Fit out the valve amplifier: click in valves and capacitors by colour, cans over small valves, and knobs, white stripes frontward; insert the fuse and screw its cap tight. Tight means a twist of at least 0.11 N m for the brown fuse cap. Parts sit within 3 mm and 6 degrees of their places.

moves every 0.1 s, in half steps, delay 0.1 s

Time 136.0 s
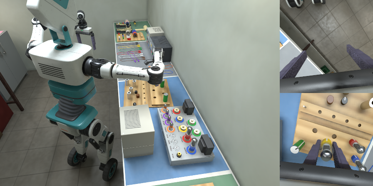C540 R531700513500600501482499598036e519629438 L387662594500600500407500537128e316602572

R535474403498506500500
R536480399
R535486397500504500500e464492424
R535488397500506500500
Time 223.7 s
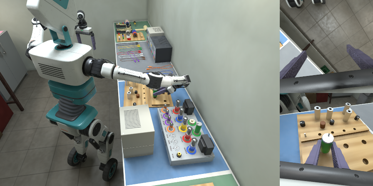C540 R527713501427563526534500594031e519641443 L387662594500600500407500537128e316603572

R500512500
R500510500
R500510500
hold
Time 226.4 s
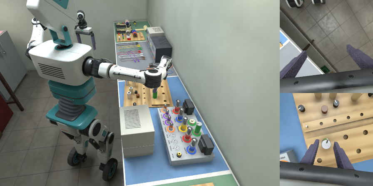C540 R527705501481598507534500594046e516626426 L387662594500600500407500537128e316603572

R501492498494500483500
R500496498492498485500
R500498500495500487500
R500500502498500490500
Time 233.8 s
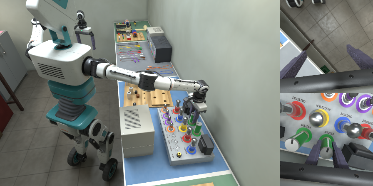C540 R582708428501600501475499597032e510622415 L387662594500600500407500537128e316603572

hold
R500512500
R500500500
R500496500
hold
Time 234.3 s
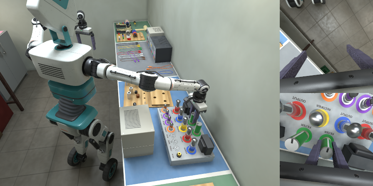C540 R582708428500600500475500597032e510622415 L387662594500600500407500537128e316603572

hold
hold
R500496500500500500510
R500496500500500500508
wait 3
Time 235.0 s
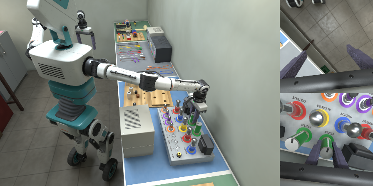C540 R582708428500600500475500597032e510622415 L387661594500600500407500537128e316603572

hold
R500498500
R500480500
R500456500
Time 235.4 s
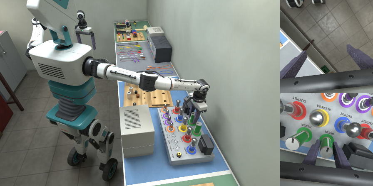C540 R582707428500600501475500597040e510622415 L387662594500600500407500537128e316603572

R498432500
R498418500
R493422506
R485434516
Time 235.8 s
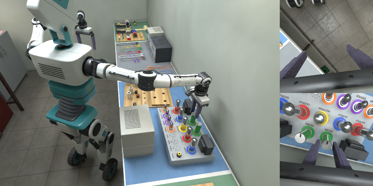C540 R582694428501600500475500597040e508619413 L387662594500600500407500537128e316603572

R468452530500498500500e484490477
R451468546500496500500
R437486562500496500500
R427498573500496502503
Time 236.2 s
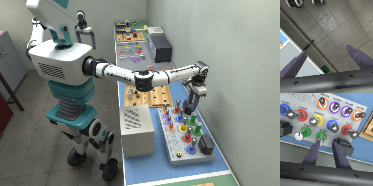C540 R575682434501600500473500596040e504616408 L387661594500600500407500537128e316602572

R422508578500494502500
R422512578500494502500
R420514578502494501500
R420512578502496501500
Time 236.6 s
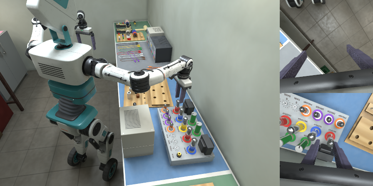C540 R561683449501600499470501595043e500613403 L387662594500600500407500537128e316602572

R422512580500496502500
R422514580501494504500
R422514578503494503500
R422512578502494501500e522516522
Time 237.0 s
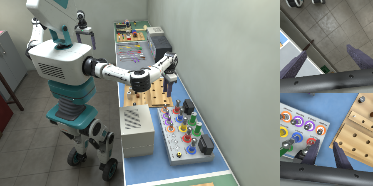C540 R541686468501600499466501594043e501613404 L387662594500600500407500537128e316602572

R420512578500494502500e530524532
R422514578500494502500
R422514578500494502500
R422512578
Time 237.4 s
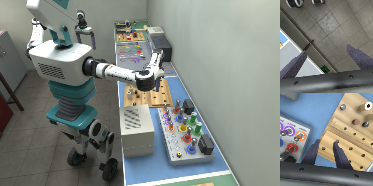C540 R524689484501600500462500592043e507617411 L387662594500600500407500537128e316603572

R421512576500496500500
R422512578502494500500
R422512578502494501500
R423512576500494502500
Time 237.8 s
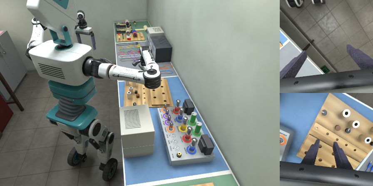C540 R507691501501600500458500591043e516626427 L387662594500600501407500537128e316603572

R429512566
R435510556500496502500e510532586
R434510550500494502500
R427508550
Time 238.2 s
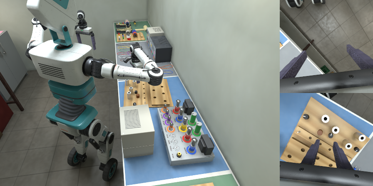C540 R491694516500600500455500589043e520636448 L387662594500600501407500537128e316602572

R417510550502496500500
R410512554502494500500
R408518554500494500500
R410526554500496500500
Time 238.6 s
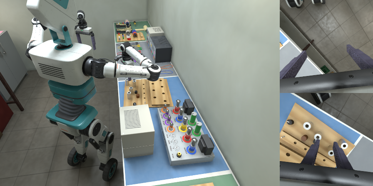C540 R473696527500600500452500588043e518643469 L387662594500600501407500537128e316602572

R420536545500496502500
R436544535
R462548521e480520527
R482544510
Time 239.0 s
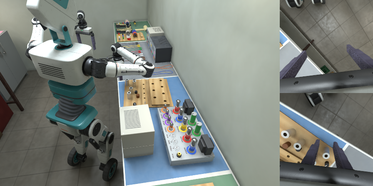C540 R456703537500600499449501586043e510651487 L387662594500600501407500537128e316602572

R495526503
hold
hold
hold
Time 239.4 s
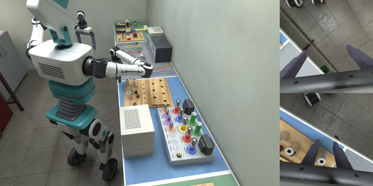C540 R454709538500600500449500586043e509653489 L387662594500600500407500537128e316602572

hold
Re503488503
Re510464506
R500500500e512448507
Re512442507
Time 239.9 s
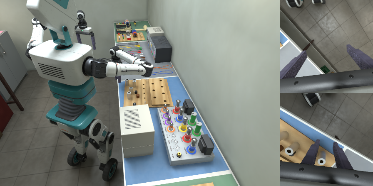C540 R454709539500600500449500586043e510650489 L387662594500600500407500537128e316603572

Re508444508
Re504446509
R500498500500498500500e502442510
R500500500e500438510
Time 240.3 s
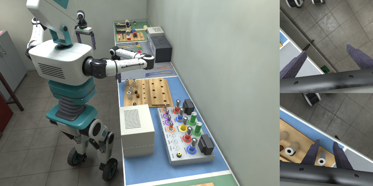C540 R454709539500600500449500586043e512637491 L387662594500600500407500537128e316602572

Re498444511
Re496458507
hold
hold
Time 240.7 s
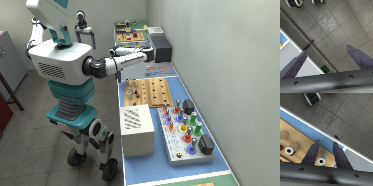C540 R454709539500600500449500586043e511626493 L387662594500600501407500537128e316602572

hold
hold
B500500498
B500500489
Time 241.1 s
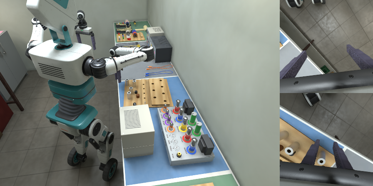C540 R454709539500600500449500586043e511625493 L387662594500600500407500537128e316602572

B500500474
R502500500 L504500499 B500500459
B500500446
R501500498500502500500 B500500437
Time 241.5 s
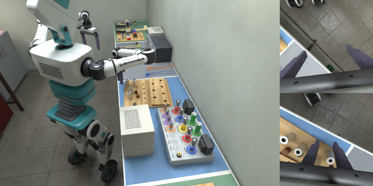C540 R460709532500600500457500590043e513625484 L399662593500600500411500546128e324602577

B500500432
B500500431
B500500435
L500500500 B500500443
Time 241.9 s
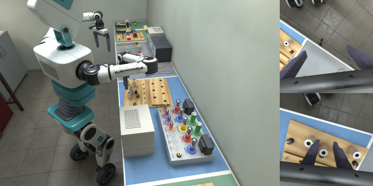C540 R471709516500600500475500597043e514625457 L422662588500600500421500561128e347602586

B500500455
B500500469
B500500485
R499500502500498500500 L497500503
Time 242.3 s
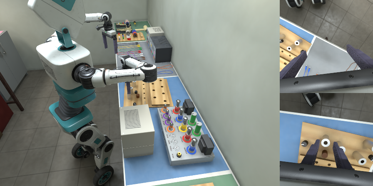C540 R477709503500600500489500599043e511625438 L439662581500600501430499572128e365602590

hold
hold
hold
R501514498
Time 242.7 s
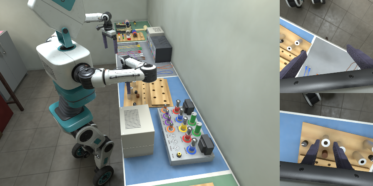C540 R477709503500600500488500599043e511625438 L439662581500600500431500572128e365602590

R503530497
R501544498
R502548500
R500542500
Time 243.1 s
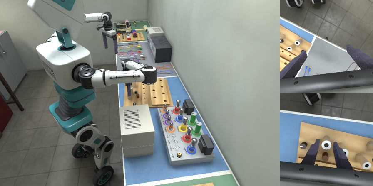C540 R478717503500600500488500599043e511628438 L439662581500600500431500572128e365602590

R500532500
R500518500
R500506500
hold
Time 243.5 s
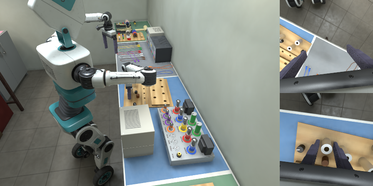C540 R478722503500600500488500599043e511632439 L439662581500600500431500572128e365602590

R500500500500500500460
R500500500500500500460
R500500500500500500460
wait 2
R500500500500500500470
hold
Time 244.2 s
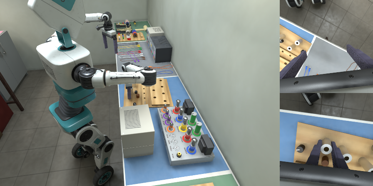C540 R478722503500600500488500599029e511632439 L439662581500600500431500572128e365602590

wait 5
R500478498
R505454495
R516442482e505466468
R529440465e502462446
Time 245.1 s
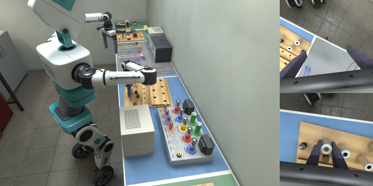C540 R479716502500600501488499599029e511630437 L439662581500600500431500572128e365602590

R544444444
R558452431
R566462423
R569468418
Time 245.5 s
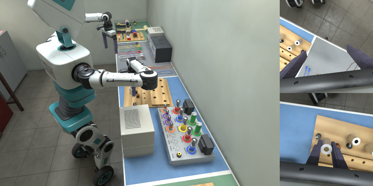C540 R489704489500600501488499599029e510624421 L439662581500600500431500572128e365602590

R569472416
R569472416
R571472418
R571472418
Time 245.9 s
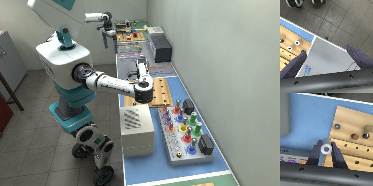C540 R504698471500600501488499599029e504624398 L439662581500600500431500572128e365602590

R569474418
R571474418
R571472418
R569472418
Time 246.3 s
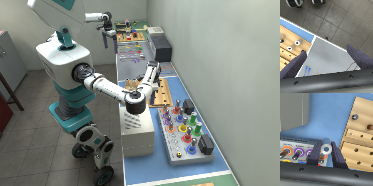C540 R518693455499600501488499599029e495626383 L439662581500600500431500572128e365602590

R560474422
R554478426498502499500
R554476422
R554476415e479510482
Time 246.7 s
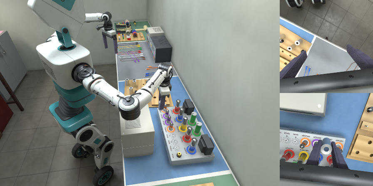C540 R533686436500600501489499599029e489627376 L439662581500600500431500572128e365602590

R554484415e482512486
R550496423e488508491
R538516442e490504494
R524534463e490502494
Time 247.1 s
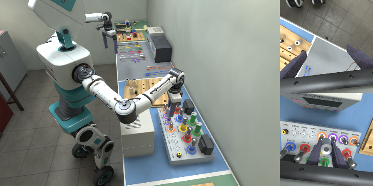C540 R543684420500600501489499599029e485629373 L439662581500600500431500572128e365603590

R512542483e493502496
R503542495e493502497
R500528500e495502497
Re498502499
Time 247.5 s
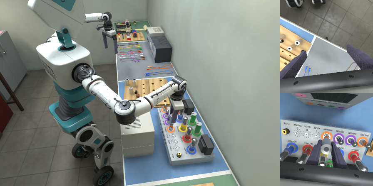C540 R546693415500600500489500599029e484629372 L439662581500600500431500572128e365602590

hold
hold
R500512502
R500524502
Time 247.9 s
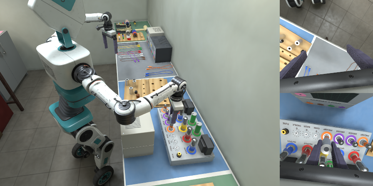C540 R546693415500600500489500599029e484630372 L439662581500600500431500572128e365602590

R500534502
R500538502
R500538500
R500532500
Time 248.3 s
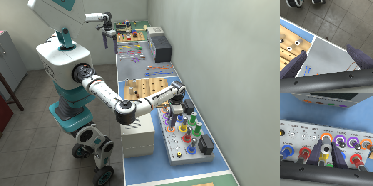C540 R546701416500600500489500599029e485630373 L439662581500600500431500572128e365602590

R500518500
hold
hold
R502502500
R502504500
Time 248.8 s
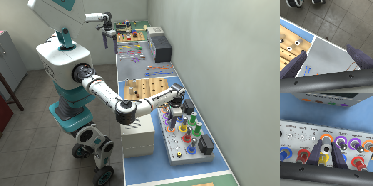C540 R546704415500600500489500599029e485630373 L439662581500600500431500572128e365602590

R500506500
R500508500
R500510500
R500512500
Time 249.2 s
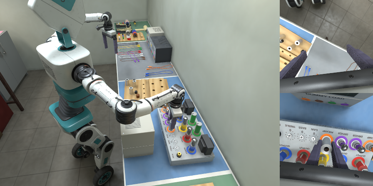C540 R546706415500600500489500599029e485630373 L439662581500600500431500572128e365602590

R500508500
hold
R500500500
hold
R500502500
R500510500
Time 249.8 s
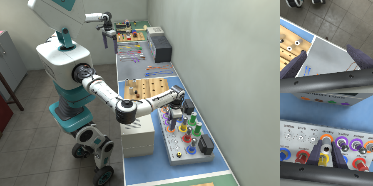C540 R546707415500600500489500599029e485630373 L439662581500600500431500572128e365602590

R500518500
R500522500
R500528500
R500530500
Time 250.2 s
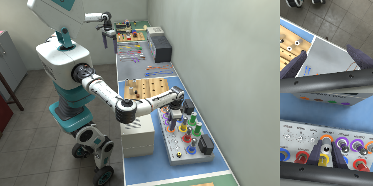C540 R546709415500600500489500599029e485629373 L439661581500600500431500572128e365602590

hold
hold
R500512500
R502500500
R500496500
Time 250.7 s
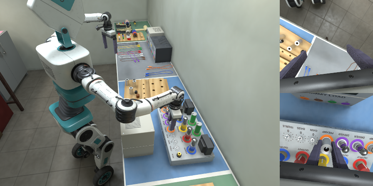C540 R546709415500600500489500599029e486629373 L439662581500600500431500572128e365603590

hold
hold
hold
R502496500502500500510
R500496500500500500508
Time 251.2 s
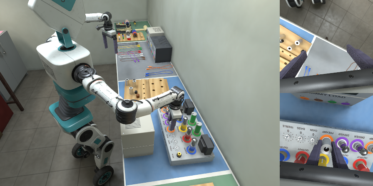C540 R546709415500600500489500599029e485629373 L439662581500600500431500572128e365602590

hold
hold
hold
R500500500
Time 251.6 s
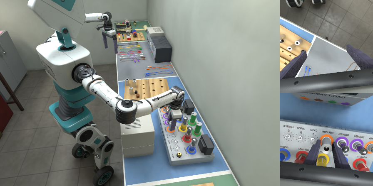C540 R546708415500600500489500599037e485629373 L439662581500600500431500572128e365602590

R500498500
R500480500
R500460500
R500442500
R497434503
